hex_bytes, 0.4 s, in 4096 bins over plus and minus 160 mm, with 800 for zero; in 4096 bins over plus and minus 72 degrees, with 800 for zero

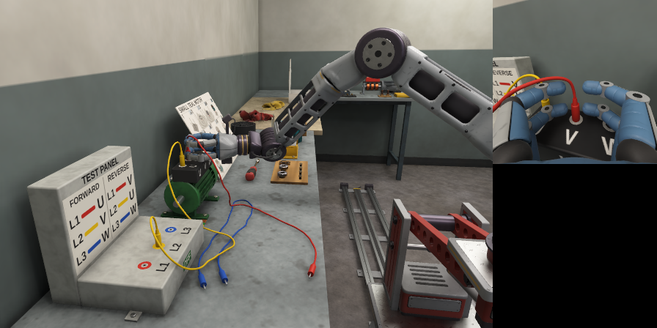R -179 268 961, -100 -1 -10, -10 2 100, 22, tips 18 -19 131, 18 18 130, -18 19 131, -18 -19 131. Base. Camera 458, 0 32 95, 100 1 0

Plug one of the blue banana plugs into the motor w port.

80A8007737F17E5811C457FE7DC7FF8008248028008237FC8007E17FD800800800
